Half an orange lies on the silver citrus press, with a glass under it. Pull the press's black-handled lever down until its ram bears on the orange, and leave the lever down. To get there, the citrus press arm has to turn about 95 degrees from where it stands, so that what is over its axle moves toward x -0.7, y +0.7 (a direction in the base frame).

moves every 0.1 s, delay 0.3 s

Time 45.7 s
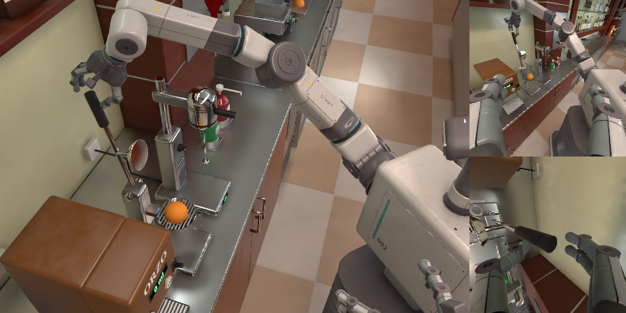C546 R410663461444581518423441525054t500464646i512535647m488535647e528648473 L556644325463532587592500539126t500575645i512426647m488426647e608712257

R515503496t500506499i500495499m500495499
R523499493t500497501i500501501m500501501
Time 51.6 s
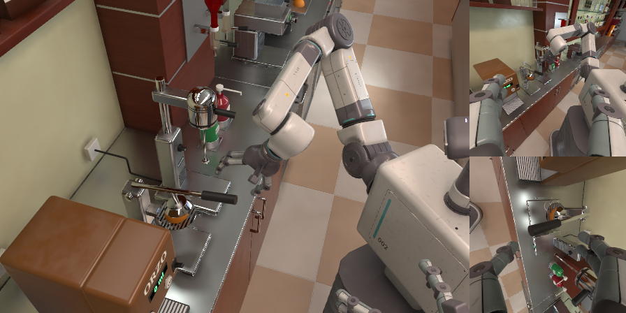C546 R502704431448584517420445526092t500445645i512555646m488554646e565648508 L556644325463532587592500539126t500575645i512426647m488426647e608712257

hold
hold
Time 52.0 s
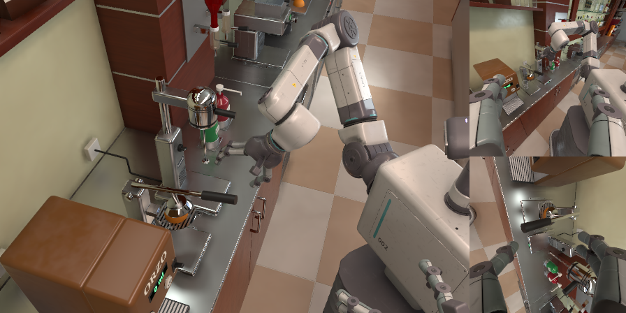C546 R501699430445582518422442525092t500445645i512555646m488554646e567646507 L556644325463532587592500539126t500575645i512426647m488426647e608712257

hold
hold
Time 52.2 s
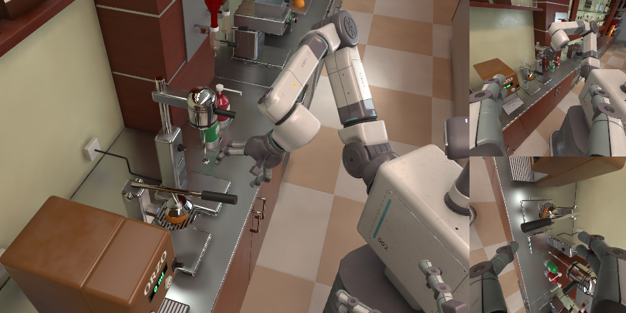C546 R501699430445582518422442525092t500445645i512555646m488554646e567646507 L556644325463532587592500539126t500575645i512426647m488426647e608712257

hold
hold
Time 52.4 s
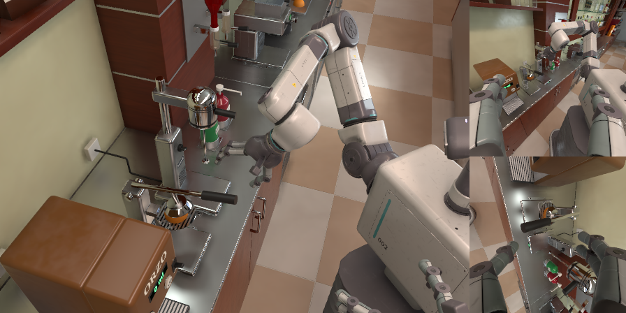C546 R501699431445582518422442525092t500445645i512555646m488554646e567646507 L556644325463532587592500539126t500575645i512426647m488426647e608712257

hold
hold
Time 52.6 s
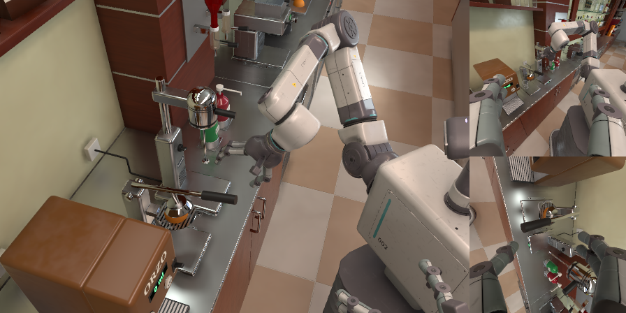C546 R501699431445582518422442525092t500445645i512555646m488554646e567646508 L556644325463532587592500539126t500575645i512426647m488426647e608712257

hold
hold
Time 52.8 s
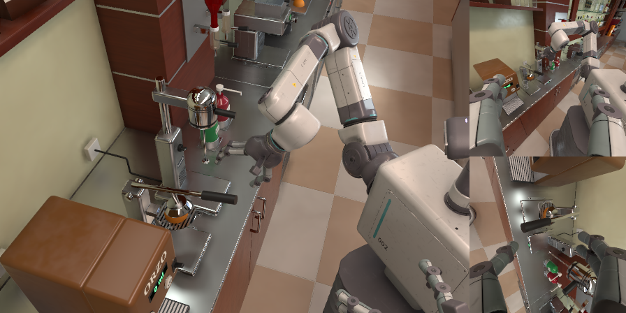C546 R501699431445582518422442525092t500445645i512555646m488554646e567646508 L556644325463532587592500539126t500575645i512426647m488426647e608712257

done
